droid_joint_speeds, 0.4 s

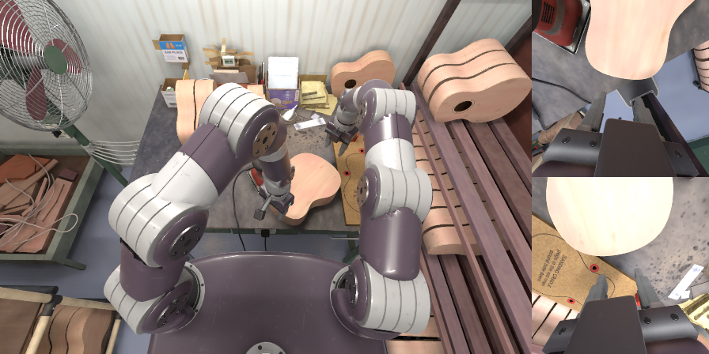R joints 6 63 7 64 0 46 -144, 581 -241 928, 0 0 -100, 67 74 0, 50. L joints -38 31 30 103 -1 16 -3, 332 -22 925, 0 1 -100, -67 -75 0, 50. Torso joints 796. Base. Camera 10 0 1657, 52 1 -86, 2 -100 0

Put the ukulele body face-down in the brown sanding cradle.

[-0.03, 0.33, 0.05, -0.20, 0.00, -0.18, 0.02, 0.47, 0.02, 0.43, 0.10, -0.30, 0.08, -0.23, -0.09, 0.47, 0.000, 0.000, 0.000, 0.000]
